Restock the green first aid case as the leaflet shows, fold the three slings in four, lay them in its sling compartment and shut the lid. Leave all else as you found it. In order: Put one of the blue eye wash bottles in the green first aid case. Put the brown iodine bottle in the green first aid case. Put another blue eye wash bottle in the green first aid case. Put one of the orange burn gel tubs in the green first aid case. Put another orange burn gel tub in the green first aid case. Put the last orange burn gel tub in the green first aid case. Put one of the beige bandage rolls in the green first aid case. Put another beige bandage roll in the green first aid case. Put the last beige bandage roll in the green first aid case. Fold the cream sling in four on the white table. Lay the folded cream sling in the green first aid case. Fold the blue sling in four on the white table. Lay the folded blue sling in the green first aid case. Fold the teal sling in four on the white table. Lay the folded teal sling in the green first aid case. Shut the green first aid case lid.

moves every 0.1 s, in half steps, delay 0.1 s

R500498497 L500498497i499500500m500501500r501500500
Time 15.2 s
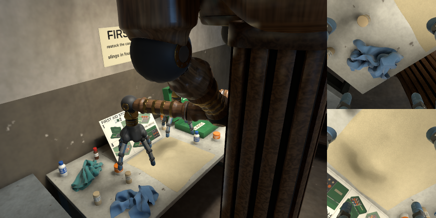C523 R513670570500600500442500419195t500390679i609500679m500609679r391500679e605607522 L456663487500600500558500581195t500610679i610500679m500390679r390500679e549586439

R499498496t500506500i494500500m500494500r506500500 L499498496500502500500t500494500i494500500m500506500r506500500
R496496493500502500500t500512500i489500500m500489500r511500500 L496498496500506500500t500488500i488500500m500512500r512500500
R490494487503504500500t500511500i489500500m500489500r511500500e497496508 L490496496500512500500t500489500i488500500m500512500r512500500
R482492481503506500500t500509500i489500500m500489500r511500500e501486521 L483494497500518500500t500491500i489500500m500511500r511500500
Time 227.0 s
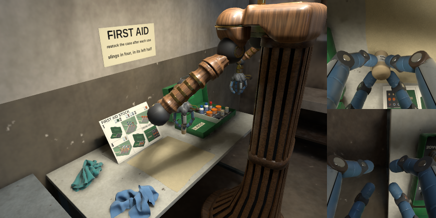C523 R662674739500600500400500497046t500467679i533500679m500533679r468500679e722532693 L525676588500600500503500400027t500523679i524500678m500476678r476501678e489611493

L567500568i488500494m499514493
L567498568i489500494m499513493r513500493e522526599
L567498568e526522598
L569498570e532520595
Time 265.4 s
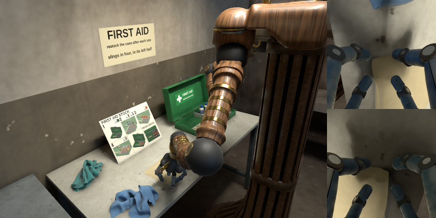C523 R565709568480596517506518402060t500460679i540500679m500540679r460500679e584601652 L498707491482597517402484490060t500540679i540500679m500460679r460500679e524595386

R496456504499494496500 L507456510497494497500e438460511
R489454511496490493500 L508454514494490494500e432466522
R486464514496486490500 L511462520494488491500e435476531
R484476515494484489500 L511474526494486491500e453498532
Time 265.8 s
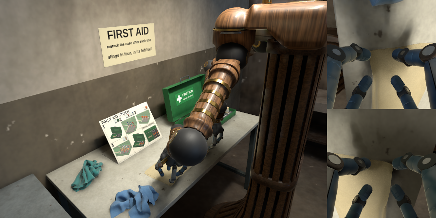C523 R564699570482597514511517402060t500460679i540500679m500540679r460500679e583593656 L498697493483598514402485486060t500540679i540500679m500460679r460500679e512587388

R483482514493484490500 L510480524493484490500
R483482514493486490500 L511480523493484490500
R486484514494488491500 L513484521494486491500
R487486513496488493500 L510486518496488493500
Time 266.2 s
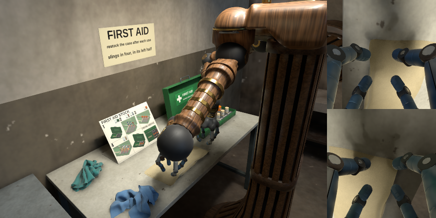C523 R560694572489599508524511404060t500460679i540500679m500540679r460500679e580582660 L500692498489599508404492474060t500540679i540500679m500460679r460500679e505589394

R491490508497492494500 L507490513496492496500
R496494504499496496500 L506494506
R500496503499498499500 L503496503
L503496500500500500500
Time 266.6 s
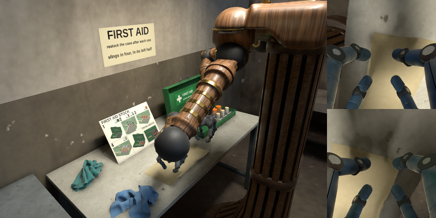C523 R557692574493600506531508405060t500460679i540500679m500540679r460500679e578576662 L502690501492600505405494469060t500540679i540500679m500460679r460500679e503592397

L503498500
hold
L503500503500498500500
R497500500500496500500 L506500503500496500500
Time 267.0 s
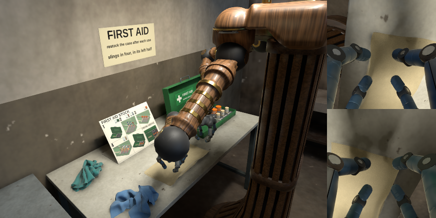C523 R557692574493600505531507405060t500460679i540500679m500540679r460500679e578575662 L502690501493600505405495469060t500540679i540500679m500460679r460500679e502591397

R490502499500492500500 L508500506500492500500
R477502497500486500500 L513502510500486500500
R465502496500480500500 L520504514500480497500
R455504494500474497500 L524504519500474497500e525550514
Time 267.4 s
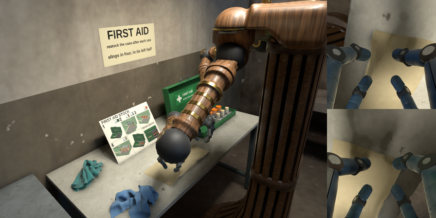C523 R555693574493600505535507407060t500460679i540500679m500540679r460500679e575574661 L503691502493600505407495464060t500540679i540500679m500460679r460500679e504595398

R452504494500470497500 L525504523500470500500e530556519
R449504494500470497500 L527504521500470500500
R449504494499470499500 L528506523500470497500e507536527
R449504494499470499500 L527506524499470499500e491528531
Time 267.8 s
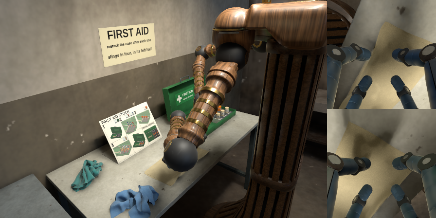C523 R543694572494600504556507418060t500460679i540500679m500540679r460500679e565567655 L508692507493600504418497443060t500540679i540500679m500460679r460500679e510605402

R449504494499470499500 L527506524499470499500e497530531
R448504493500470500500 L527506521500470497500e500526525
R449504491500470500500e475494477 L527504521500470497500e494520525
R451504493500468497500e489508486 L528504523501470499500e501526527
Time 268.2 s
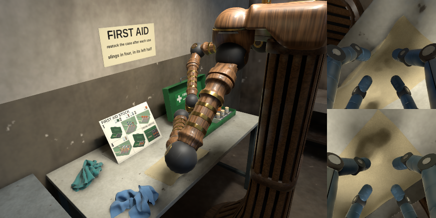C523 R531695571495600502574506433060t500460679i540500679m500540679r460500679e557562648 L513694512495600502434498425060t500540679i540500679m500460679r460500679e510611407

R451506495500470497500e485504482 L528506523500470500500e503526528
R449504494500470500500 L527506521499470499500e496522530
R448502493500470500500 L527506521500470497500e507526527
R448504493499470499500e485506479 L527506521500470497500e522534523
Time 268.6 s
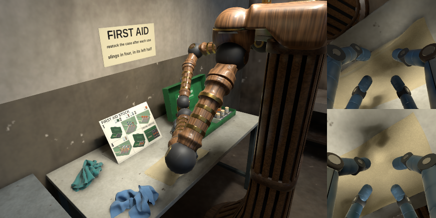C523 R519697569496600501588504453060t500460679i540500679m500540679r460500679e552561643 L519695517496600501453498412060t500540679i540500679m500460679r460500679e509617413

R448504493499470499500e494524486 L527504521500470497500e514528526
R452504494500470500500e489518480 L528504523500470497500e500520528
R452504494500470500500 L527506524500470500500e507524527
R448504493500470500500 L525506523500470500500e507522527
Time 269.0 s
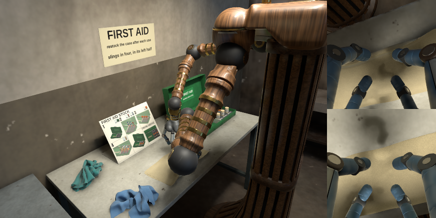C523 R509698567498600500596502472060t500460679i540500679m500540679r460500679e549563638 L523696521498600500473499404060t500540679i540500679m500460679r460500679e512623419

R448504493500470500500 L527506521500470497500e500516525
R448506493499470499500 L525506520500470497500e507520524
R452510494499472499500 L525510520500472497500e504518524
R466526497500478500500 L523528517501480499500e493508521
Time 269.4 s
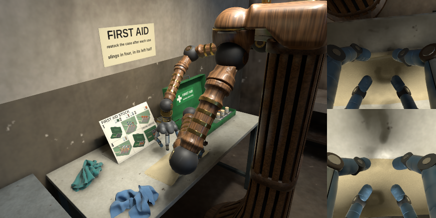C523 R495699565499600499600501499060t500460679i540500679m500540679r460500679e544564631 L529698526499600499499499400060t500540679i540500679m500460679r460500679e514627424

R480542497501486501500 L514544511500488500500e497506514
R493540499 L507540504500494500500
R500524500 L504524501
R504510501 L503510500
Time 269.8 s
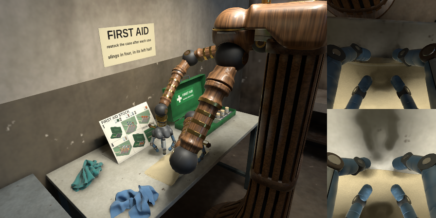C523 R489707564500600500599500510060t500460679i540500679m500540679r460500679e542570625 L532706529500600499510499401060t500540679i540500679m500460679r460500679e514629428

R504502501
hold
hold
R509506494 L506510497
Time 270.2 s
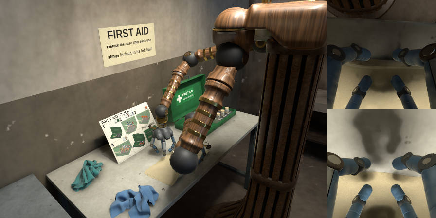C523 R489709564500600500599500510060t500460679i540500679m500540679r460500679e542572625 L532708529500600500510500401060t500540679i540500679m500460679r460500679e514629428

R513514490e507526499 L509520494
R513520490e514540500 L509522494
R510520496500500500500e513534499 L507520499
R506512500e506520497 L503514500
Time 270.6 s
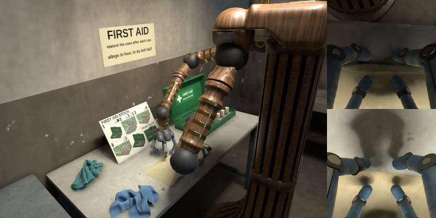C523 R491711563500600500599500510060t500460679i540500679m500540679r460500679e544576625 L533711528500600499510499401060t500540679i540500679m500460679r460500679e514629427

L503504500
hold
hold
hold
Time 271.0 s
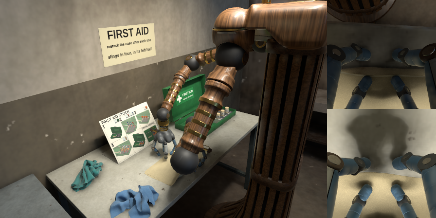C523 R491713563500600500599500510060t500460679i540500679m500540679r460500679e545578625 L533713528500600500510499401060t500540679i540500679m500460679r460500679e514629427

hold
L503500500
R503502500 L503502500
L503504500
R503502500 L503504500
R503504500 L503504500
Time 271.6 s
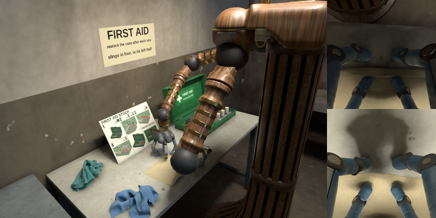C523 R491714562500600500599500510060t500460679i540500679m500540679r460500679e545579625 L533714528500600500510500401060t500540679i540500679m500460679r460500679e514629427

L503504500
L503504500
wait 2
Rm499500501 Lm500500501
Rr499500501
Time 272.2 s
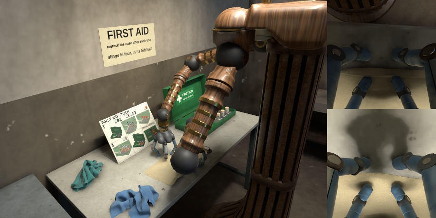C523 R491714562500600499599500510060t500460679i540500679m501540679r461500678e545579625 L533714528500600500510500401060t500540679i540500679m500460678r460500679e514629427

hold
R503504500
Rt500505500i495500500m499495500r504500500 L501504499t500495500i495500500m500505500r505499500
R504504499r505500500 L500504500
Rt500505500i495500500m500495500 L499504501t500495500i495500500r505500500
R506504500t500505500i495500500m500495500r505500500 Lt500495500i495500500m500505500r505500500
R507504499t500505500i495500500m500495500r505500500 L500504500t500495500i495500500m500504500r504500500
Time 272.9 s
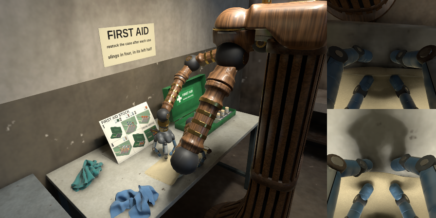C523 R492714562500600499599500510052t500464679i536500679m500536679r464500679e545579624 L533714529500600500510500401052t500535679i536500679m500464679r464500679e514629428

Rt500505500i495500500m500495500 L499504501t500495500i495500500m500504500r504500500
R506504500t500505500i495500500m500495500r504500500 L500504503t500495500i495500500m500505500r505500500
R507504499t500505500i495500500m500495500r504500500 L499504501t500495500i495500500
R507504499t500505500i495500500m499495500r504500500 L499504501t500495500i495500500m499504500r504499500
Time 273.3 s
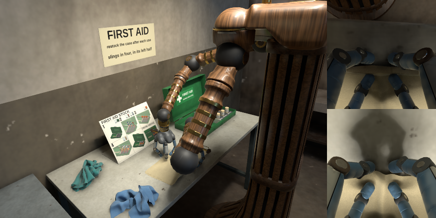C523 R492714561500600499599500510040t500471679i530500679m501531679r468500679e545579625 L532714529500600500510500401040t500529679i530500679m501469679r468501679e514629428

Rt500505500i495500500m499494500r504501500 L499504501t500495500i495500500m499504500r505499500
R504504499t500505500i494500500m499494500r504501501 L499504501t500495500i495500500m499504500
R506504497t500505500i494500500m499499500r504501501 Lt500495500i495500500m499504500r504499500
R506504497t500505500i494500500r505501500 L499504501t500495500i494500500m499504500r504499500
